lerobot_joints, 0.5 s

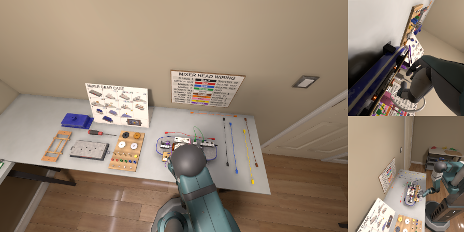R joints -100 74 127 -100 -80, 9 465 120, 45 85 -26, -88 47 1, 10, tips 18 30 106, 17 67 108, 7 44 74. Torso joints 813. Base. Head 82 58. Camera -50 241 931, 7 52 -85, 99 -14 0
{"j1.pos": -100.0, "j2.pos": 74.2, "j3.pos": 127.2, "j4.pos": -99.5, "j5.pos": -80.1, "grip.pos": 11, "thumb_x.pos": 17.7, "thumb_y.pos": 29.8, "thumb_z.pos": 106.5, "index_x.pos": 17.2, "index_y.pos": 67.0, "index_z.pos": 107.6, "middle_x.pos": 6.6, "middle_y.pos": 43.5, "middle_z.pos": 74.5, "t1.pos": 813.4, "forward.pos": 0.0, "left.pos": 0.0, "turn_left.pos": 0.0, "pan.pos": 82.0, "tilt.pos": 58.1}

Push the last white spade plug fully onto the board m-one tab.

{"j1.pos": -101.7, "j2.pos": 49.1, "j3.pos": 140.9, "j4.pos": -69.3, "j5.pos": -70.7, "grip.pos": 10, "thumb_x.pos": 17.6, "thumb_y.pos": 29.2, "thumb_z.pos": 106.6, "index_x.pos": 17.3, "index_y.pos": 64.5, "index_z.pos": 108.1, "middle_x.pos": 6.6, "middle_y.pos": 43.5, "middle_z.pos": 74.6, "t1.pos": 813.3, "forward.pos": 0.0, "left.pos": 0.0, "turn_left.pos": 0.0, "pan.pos": 82.0, "tilt.pos": 58.1}
